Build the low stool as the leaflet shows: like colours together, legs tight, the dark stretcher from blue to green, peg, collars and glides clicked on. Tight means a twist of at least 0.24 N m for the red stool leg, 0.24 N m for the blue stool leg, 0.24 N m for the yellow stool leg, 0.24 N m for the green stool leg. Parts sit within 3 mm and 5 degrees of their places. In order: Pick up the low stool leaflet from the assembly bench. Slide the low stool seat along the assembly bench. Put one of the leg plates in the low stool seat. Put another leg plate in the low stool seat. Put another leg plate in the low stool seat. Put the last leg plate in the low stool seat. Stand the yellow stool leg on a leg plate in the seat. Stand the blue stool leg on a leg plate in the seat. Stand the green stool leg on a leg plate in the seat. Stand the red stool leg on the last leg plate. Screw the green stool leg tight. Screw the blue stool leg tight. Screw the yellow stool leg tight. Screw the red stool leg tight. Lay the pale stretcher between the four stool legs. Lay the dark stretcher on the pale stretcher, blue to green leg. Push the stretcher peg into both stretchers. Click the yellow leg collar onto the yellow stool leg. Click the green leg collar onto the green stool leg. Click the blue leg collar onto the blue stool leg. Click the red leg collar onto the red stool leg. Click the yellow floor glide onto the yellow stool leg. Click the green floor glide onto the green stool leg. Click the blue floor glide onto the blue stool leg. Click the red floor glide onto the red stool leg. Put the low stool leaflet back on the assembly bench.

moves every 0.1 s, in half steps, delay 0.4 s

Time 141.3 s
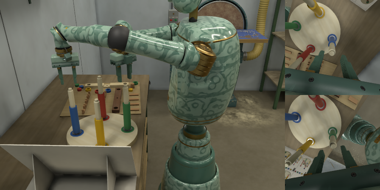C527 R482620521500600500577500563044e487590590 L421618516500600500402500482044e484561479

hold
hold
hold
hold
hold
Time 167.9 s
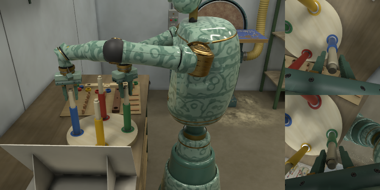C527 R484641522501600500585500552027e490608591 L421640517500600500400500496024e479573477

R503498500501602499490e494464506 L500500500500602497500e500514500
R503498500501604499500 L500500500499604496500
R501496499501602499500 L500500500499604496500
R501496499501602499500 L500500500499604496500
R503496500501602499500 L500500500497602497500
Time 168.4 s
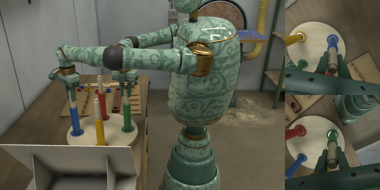C527 R483641522500600500595500468024e487598594 L421640517500600500433500574023e478578474

R503496500501602499500 L500500500499604499500
R503496500500600497500 L500500500499602499500
R503496500500602497500e501464499 L500500500499602499500
R503496500501602499500 L501500501499604499500
R503496500501602499500 L501500501499604499500
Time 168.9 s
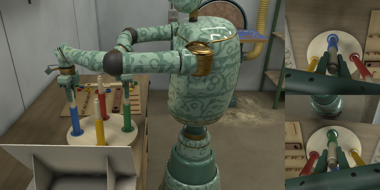C527 R484641522500600500515500401023e486587595 L421640517500600500534500594023e478583473

R503496500501604499500 L501500501499604499500
R503496500501602499500 L501500501499604499500
R503496500501602499500 L501500501500604497500e499508507
R503494500501602499500 L501500501499602496500
R503494500500602497500 L501500501499604496500
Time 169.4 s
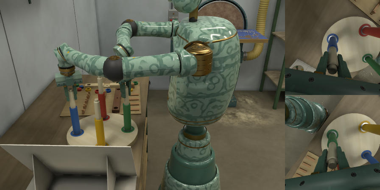C527 R484641522500600500434500425023e487577594 L421640517500600500594500534023e478588473

R503494500500604497500 L503500503499604496500
R503494500501604496500 L503500503499604496500
R504494501501604496500 L503500503499604496500
R504496501500604497500 L504500501499604496500
R504496499497600497500e511476492 L503500500499600496500
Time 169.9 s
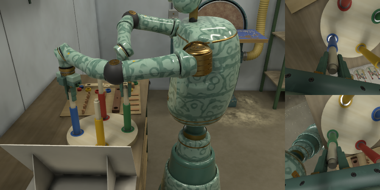C527 R483641522500600499402500521024e489566592 L421640517499600500575501434023e478592474

R503496500497590497500e506488497 L501500501497590497500
R503496500499572499500e500500500 L501500501497572500500
R503496500497552497500 L503500500497552500500
R501496501497536497500 L503500500497536500500
R500496500499524499500e499500504 L503500500497524500500
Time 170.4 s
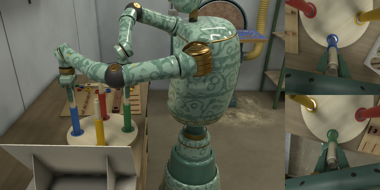C527 R483641522500600500462500593024e494556588 L421640517500600501488501401023e479596475

R500496500497514500500 L501500501497516500500
R499498501499508501500
hold
hold
R500498500499512499500
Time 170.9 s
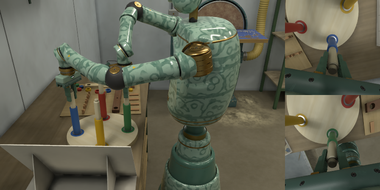C527 R484641522501600500506500600024e494555587 L421640517500600500446500416023e479598476

R500498500499524499500e499502507
R500498500497530500500e493512507
R501498501499530501500
R503498500497524500500
R503498500497516500500
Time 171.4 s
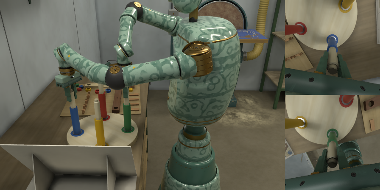C527 R484641522500600500513500599024e494555587 L421640517500600500444500417023e479598476

hold
R501498501499504499500
hold
hold
R501498501499502501521 L501500501499516501500
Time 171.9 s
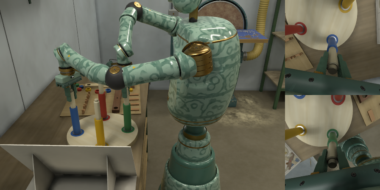C527 R484641522500600500533500594024e494555587 L421640517500600500444500417023e479598476

R501494501 L501500501499530501521
R503474500 L501500501499524499500
R501450499499500499500 L501496501
R500424500 L500474500
R501412501500496500500 L500450497
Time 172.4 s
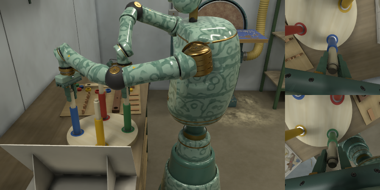C527 R484641522500600500535500594044e494555587 L421640517500600500441500420023e479598476

R499428504500482500500 L501422499
R493460507501462499500 L501408499499496501500
R483482514501434499500 L503428497500482500500
R479492518500410500500 L507460493500462500500
R477498520500398503500 L513480487500436500500
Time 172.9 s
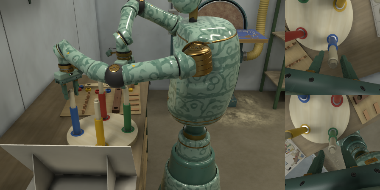C527 R483625522500600499534501594045e497547590 L421635517501600500432500426044e478595477

R476502521500394503500 L519490485500414500500
R476502521501394501500 L521496482499402501500
R476502521500394500500 L523500480500396500500
R476504521500394500500 L523500480500394500500
R476504521501392501500 L523500480500394500500
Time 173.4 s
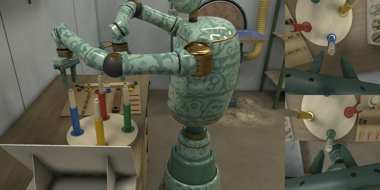C527 R480619525501600499477501597045e493554597 L422620516500600500450500414044e478584474

R477502522501390501500 L523500480500394500500e513464465
R477502522501392501500 L523500480500394500500
R476502521501392501500 L523500480500394500500
R476502521500394500500e494552506 L524502482500396500500
R476504521500394500500e496554504 L523502480500394500500
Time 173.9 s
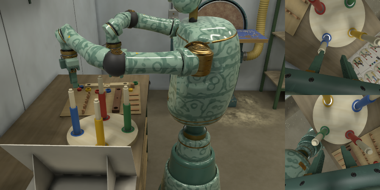C527 R472620531501600500405501531045e488568602 L428619511500600500542500409044e481578463

R476504521499392501500e497550500 L523500480500394500500
R477502520500392503500 L523500480500396500500
R476502521500392503500e500526503 L523500480500394500500
R476502521501392501500e500510506 L523500480500392500500
R476502521500392500500e501502513 L523500480500394500500
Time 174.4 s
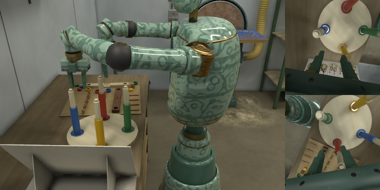C527 R466621537501600501425501434045e486582605 L434620506500600500599500487044e485569454

R476502521500392500500e501502513 L523500480500394500500
R476502521499392501500e500502511 L523500480500394500500
R476500521499392501500e501504513 L523500480500396500500
R479500521500394500500e500504508 L523500480500396500500e519482482
R477502520501396501500e500506506 L523500480500394500500e517494478
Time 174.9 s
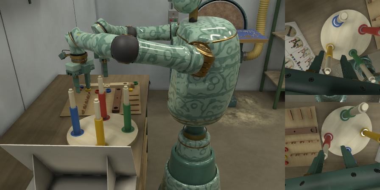C527 R458621543500600501528500404045e486588606 L440621500500600501555500583044e491561448

R480502517499406501500 L523500480500396500500e517492480
R484500513499428501500 L523502480500394500500e516498479
R490500510500452500500 L523500483499394501500e520490480
R496500504501476501500 L523500483499400501500
L520500483500408500500
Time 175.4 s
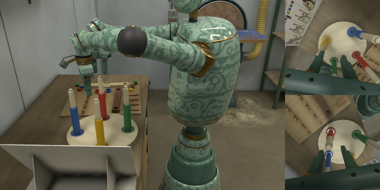C527 R451622549500600500596500473045e486590608 L446621495499600501459499591044e496555443

R503500500500500500500 L516500487500428500500
L511500492500454500500
L507500496500478500500
L501498499
hold
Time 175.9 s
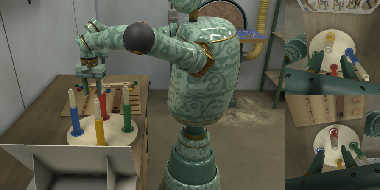C527 R448622551499600500599501513045e486593608 L452622490499600500402499518044e502551439

hold
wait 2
R507512496 L506514503
R511528494 L510528504
R510544496 L507544501
R504554499 L503554500
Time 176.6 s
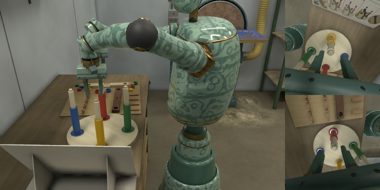C527 R448622551500600500599500512045e486593608 L453622488500600500400500497044e503549439

R500552500 L503552500
R500544500 L503544500
R503530500 L503530500
R503518500 L503518500
R501508501 L500508500
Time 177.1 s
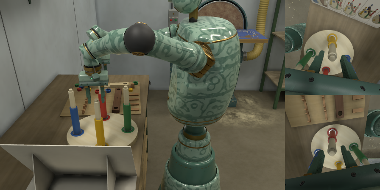C527 R450631550500600500599501512045e487601608 L455631489500600500400500497044e501552439

R500504500500508500471 L500502500500506500472
R500500500500546500500 L501500501500544500500
R501498499500586500500 L501500501500586500500
R503498500500604500500 L501500501500606500500
R503498500500606500500 L501500501500608500500
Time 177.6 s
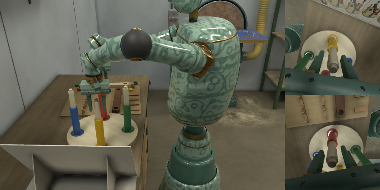C527 R450639550500600500599500512045e489607607 L455639489500600500400500497044e499556439

R503498500500606500500e494474508 L501500501501608499490
R503498500501606499490 L501500501500606497500
R503498500500606497500 L501500501500606497500
R504498499499606499500 L501500501500606497500
R504498499499608499500 L503500503500608497500
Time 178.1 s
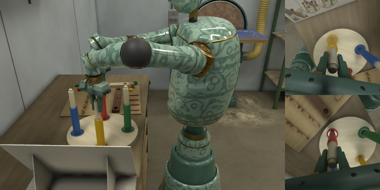C527 R450639550499600500581500442023e488601610 L455639489499600500424499565023e499562436

R503496497499606499500 L503500503499608499500
R503496497499606499500 L503500503499606499500
R503496497499606499500 L503500503499606499500
R503496497499604499500 L503500503497606497500
R503496497499606499500 L501500504497606497500
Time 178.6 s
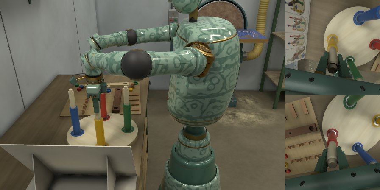C527 R450640550499600500492500400023e487593613 L455639489499600501516500599023e499570432

R503496497497606500500 L501500504499606499500e496516501
R503496494497606500500 L503500506499606499500
R501496496497606500500 L504500504499606499500
R501496496497606500500 L504500504500608497500
R501496496497606500500 L503500506500606497500
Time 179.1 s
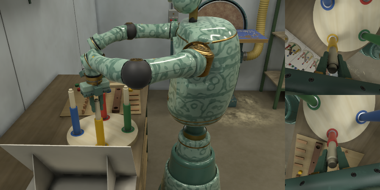C527 R450640550499600501416500445023e486585613 L455639489499600501588500547023e498577431

R501496496497606500500 L503500506500606497500
R501496496497606500500 L504500504500606497500
R501496496497606500500 L504500504500608497500
R501494496497606500500 L504500504500608497500
R501494496497608500500 L504500504500608497500e496514507
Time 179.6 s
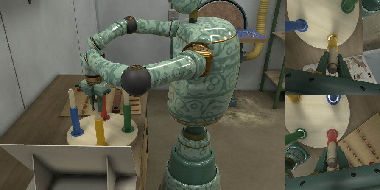C527 R450640550500600500415500552023e487576613 L454639488499600500581501442023e498582431

R500494497497608500500 L504500504500608497500
R500494497497606500500 L504500504499608499500
R500494497497606500500 L504500504499610499500
R500494497497592500512e504484493 L504500504499594499512
R500494497497518500500 L504500504499518499500
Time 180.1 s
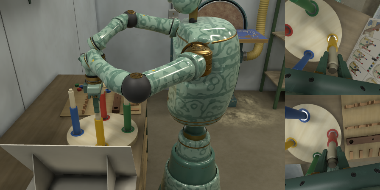C527 R450640550500600500499500600023e488567610 L454639488499600500494500400023e498588431

R500494497499436501500 L501498501499436499500
R501500499500400500500 L500498500500398500500
R503500500500392500500 L500498500499392501500
R501500501499392501500 L503498500499394501500
R501500501501394501500 L503498500500394500500
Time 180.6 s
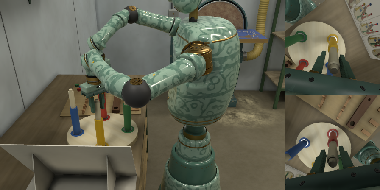C527 R450640550500600500569500572035e489563608 L455639489499600500425500434035e498592431

R501500501501394501500 L500500500500392500500
R501500499501394501500 L500500500500394500500
R501500499500392500500 L500498500500392500500
R501500501500392500500 L501498499499392501500
R501500501501394501500 L503498500499394501500
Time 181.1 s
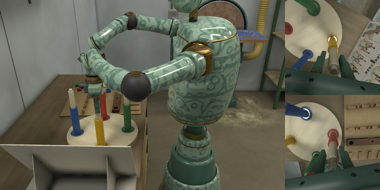C527 R450639550500600499482501598035e487572612 L455639489500600500509500400035e498586431

R500500500501396501500 L501498501501396501500
R501500499501394501500 L500498500501394501500
R501500501499394501500 L501500499500394500500e501474501
R501500501500394500500 L501500501500394500500
R501500501501394501500 L501498501500394500500
